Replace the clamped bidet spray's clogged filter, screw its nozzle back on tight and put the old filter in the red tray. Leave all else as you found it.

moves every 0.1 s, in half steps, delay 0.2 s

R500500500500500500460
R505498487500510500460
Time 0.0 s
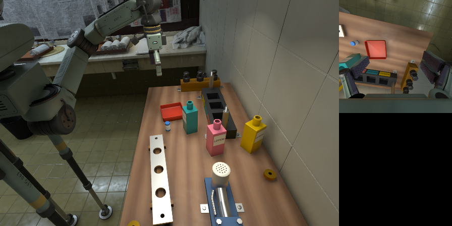C537 R484575428500600500483500599120e404548450

R512492467500526500460
R521492443500536500460
R530494422500538500460e554492484
R533496408500538500461e562488476
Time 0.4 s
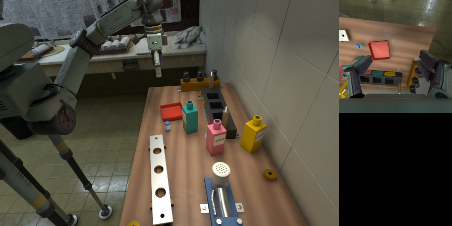C537 R486573423500600500495500600105e406548450

R535496403500536500500e567490474
R535498403500536500500e570492470
R536500405500538500500e568494467
R536500405497538499500e571496461
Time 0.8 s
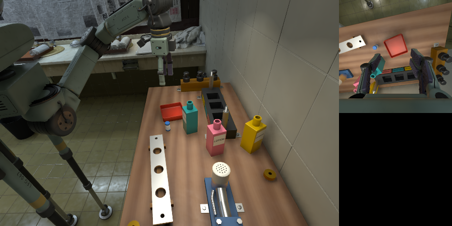C537 R493573403500600500524500597069e420547445

R536500405497536499500e568496456
R536500405499538498500e570498451
R537502402500538500500e572502445
R536504405500536500500e566500441
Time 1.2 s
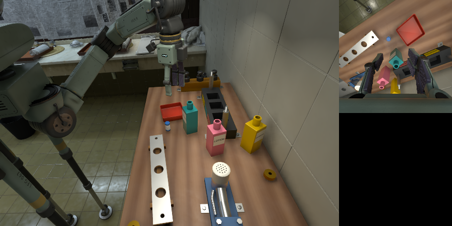C537 R501573381500600500551500586062e435545437

R536504406499536498500e563502439
R536502405499538498500e561504433
R534504405499536498500e557504430
R535506403499538498500e555506425
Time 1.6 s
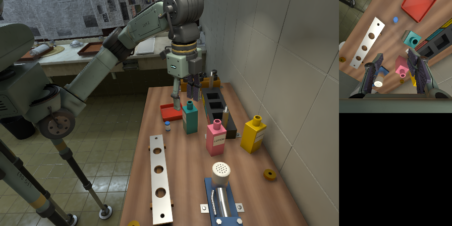C537 R509573360500600500573500568062e451545423

R536508405499538498500e551508420
R536512406499536498500e545512418
R536514406499536498500e543512412
R536518406499538498500e537514413
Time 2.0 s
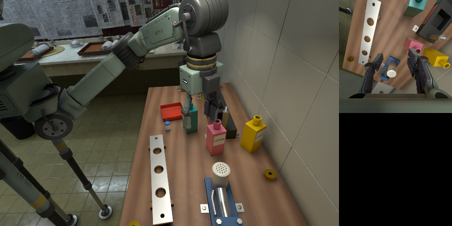C537 R516574341500600500588500547062e463546406

R534524412499538498500e530518418
R528528432497536499500e524520438
R517530458497536499500e516520467
R509524481499554498500e510518487
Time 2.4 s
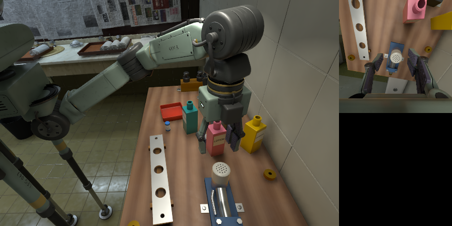C537 R525579319500600500599500516062e472550386

R504510494499582498500e507516497
R502502499500600500500e504514500
R501500502500604500500
R500500500500604500500e504512500
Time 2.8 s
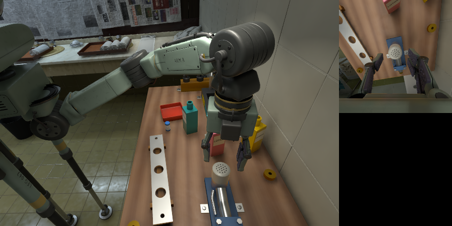C537 R527583315500600500594500466062e475554381

R500500500500606500500
R500500500500606500500e504508498
R500500500500602500500
R500500500500604500500
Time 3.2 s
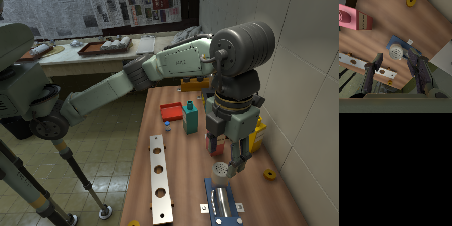C537 R527583315500600500542500409062e476556381

R500500500500602500500e502508499
R500500500500578500500
R500500500500534500500
hold
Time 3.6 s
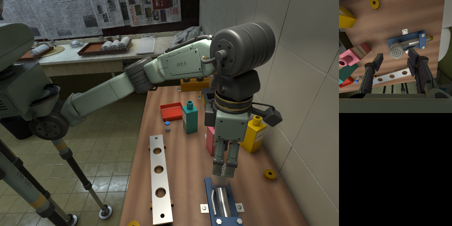C537 R527583315500600500475500403062e477559380

hold
R500502500
R497514499
R496530495500500500496e499504513
R498544496e501508517
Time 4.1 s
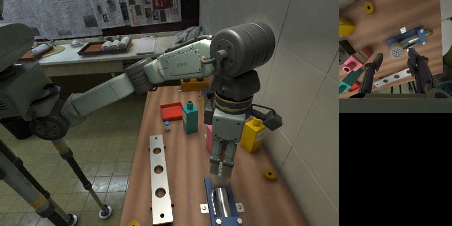C537 R527583315500600500460500408062e477559380

R499550498e503520518
R500546500
R500532500
R500516500
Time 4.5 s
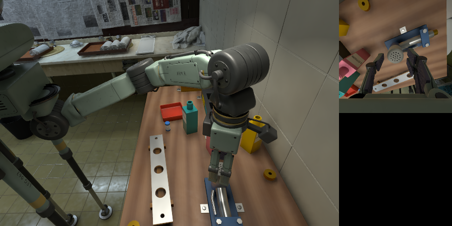C537 R526592314500600500460500408058e477562383

hold
hold
hold
R500498500500500500473
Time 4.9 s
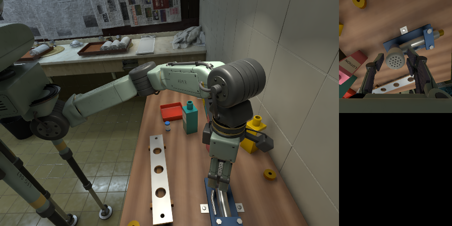C537 R526596314500600500460500408058e478564385

hold
R500500500
hold
hold
hold
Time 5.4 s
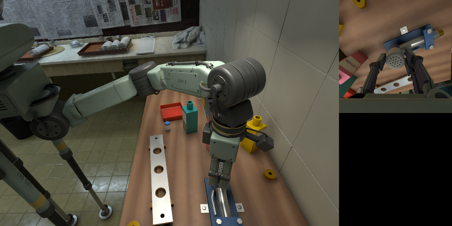C537 R526596314500600500460500408043e478564384

hold
hold
hold
hold
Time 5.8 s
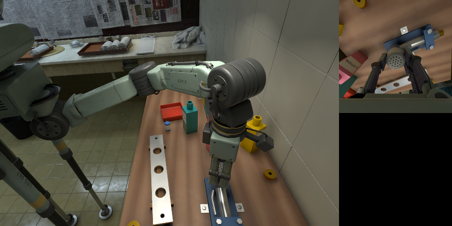C537 R526596314500600500461500408041e478564385

R500500500500478500500
R500500500500436500500e495490504
R500500500500406500500
R500500500500400500500
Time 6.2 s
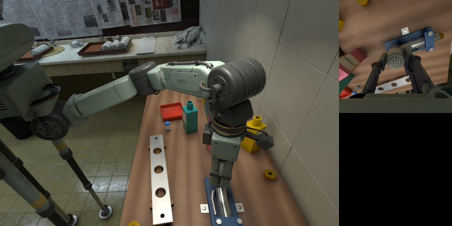C537 R526596314500600500473500404040e478564385

R500500500500400500500e495488504
R500500500500398500500
R500500500500398500500e494486502
R500500500500398500500
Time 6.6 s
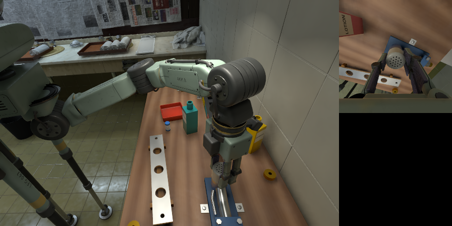C537 R526596314500600500547500412040e477562385

R500500500500398500500e494486502
R500500500500398500500
R501500502500400500500e496484500
R501500502500400500500
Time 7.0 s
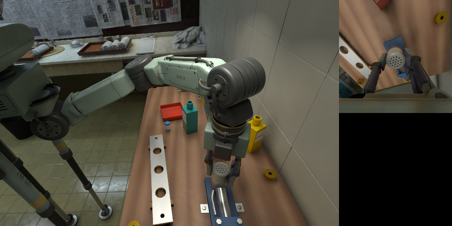C537 R526596314500600500595500470040e476559385

R501500502500398500500e494484501
R501500502500398500500
R501500502500400500500e493482499
R501500502500400500500
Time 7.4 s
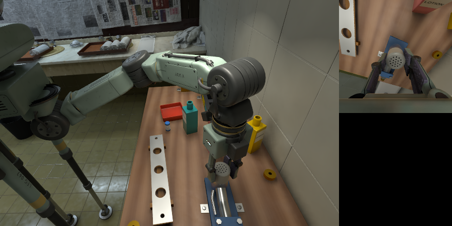C537 R526596314500600500593500537040e475556385

R501500502500396500500e493480499
R498500501500398500500
R498500501500398500500e502502499
R498500501501398502500
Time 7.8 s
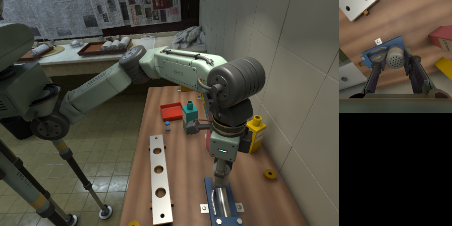C537 R526596314500600500533500595040e473552385

R498500501501400502500
R498500501500398500500e503504501
R498500501500400500500
R498500501501400502500
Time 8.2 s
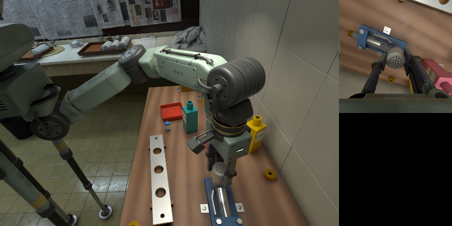C537 R526596314500600500466500594040e473551385

R498500501500396500500e502502499
R498500501500396500500
R498500501498400501500
R500500500500400500500e490482498
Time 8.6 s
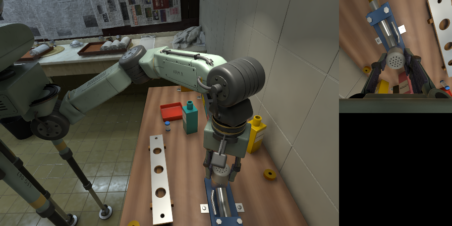C537 R526596314500600500406500534040e473552385

R500500500500424500500
R500500500500464500500
hold
hold
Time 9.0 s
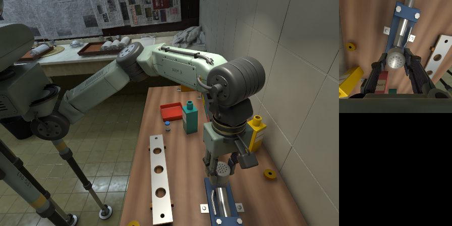C537 R526596314500600500404500472040e472549385

R500500500500500500510
hold
hold
hold
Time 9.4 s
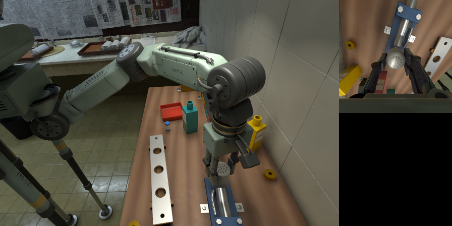C537 R526596314500600500404500471042e472549385

R499500498500508500500
R500500500500546500500
R500500500500586500500e508514503
R500500500500604500500
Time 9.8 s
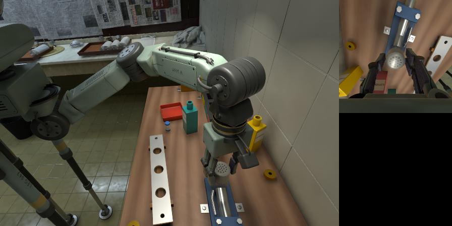C537 R526596314500600500404500473051e472549385

R500500500500608500500e507518501
R500500500500610500500
R500500500500608500500e508516499
R500500500500608500500
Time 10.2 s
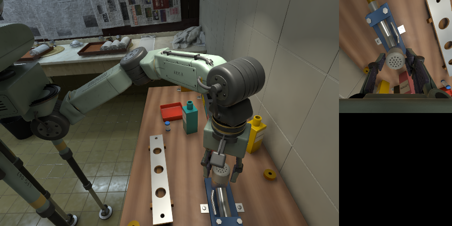C537 R526596314500600500415500553051e474553385

R500500500500610500500e506514499
R500502500501610502500
R500500500500608500500
R500500500500610500500e504512500
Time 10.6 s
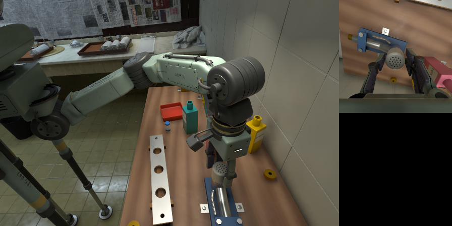C537 R526596314500600500482500598051e475557386

R500500500500608500500
R499500498500606500500e504510498
R500502500500608500500
R501500502500608500500
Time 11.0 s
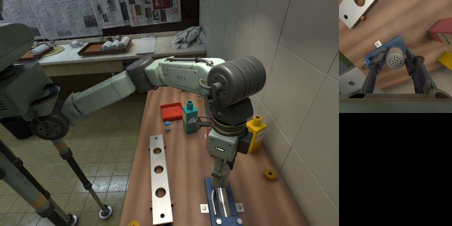C537 R526596314500600500561500579051e477560385

R500500500500608500500e503508497
R500500500500606500500
R500498500499606498500e498492501
R500500500499610498500e495486504
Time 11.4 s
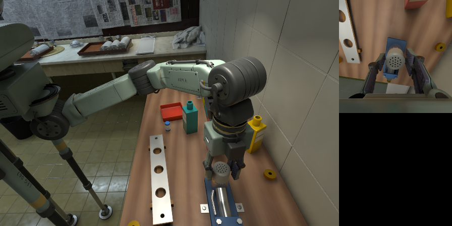C537 R526596314499600500598501518051e478563385

R500500500500608500500
R500500500500608500500e505510496
R500500500500608500500e502506499
R500500500500610500500e496488502
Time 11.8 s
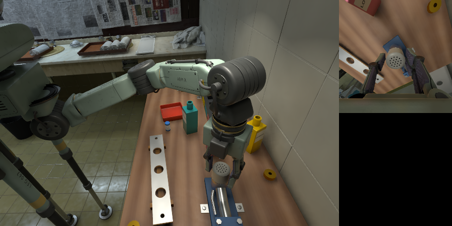C537 R526596314500600500573500432051e478563385

R500500500500608500500e494486502
R501500502499608498500
R500500500499608498500e503510501
R500500500500610500500
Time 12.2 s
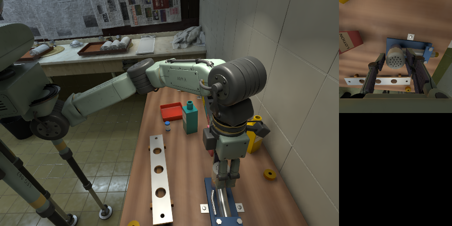C537 R526596314500600500509500400051e477562385

R500500500500602500500e505510496
R500500500500562500500
R500500500500522500500
hold
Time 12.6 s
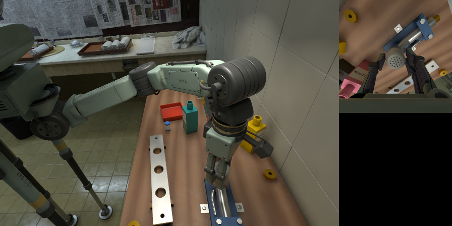C537 R526596314500600500431500428051e478564385

R500500500500500500481
hold
hold
hold
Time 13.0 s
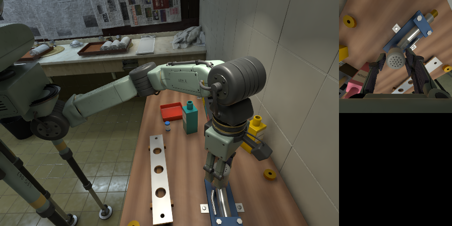C537 R526596314500600500428500431046e478565384

hold
hold
hold
hold
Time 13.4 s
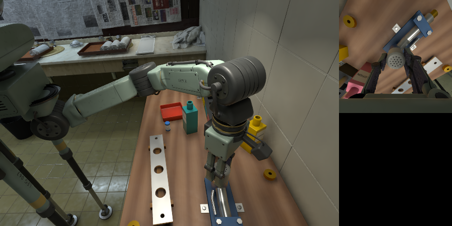C537 R526596314500600500428500431041e478565385

R500500500500492500500
R500500500500454500500
R500500500500412500500e496488502
R500500500500394500500
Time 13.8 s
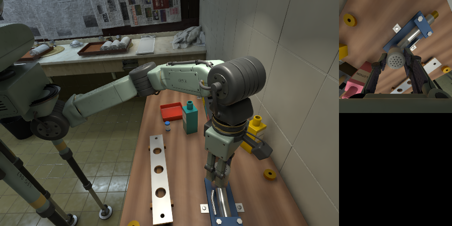C537 R526596314500600500430500429041e478565385

R500500500500392500500e496486502
R500500500500394500500
R500500500500390500500e497486499
R502500499501388502500
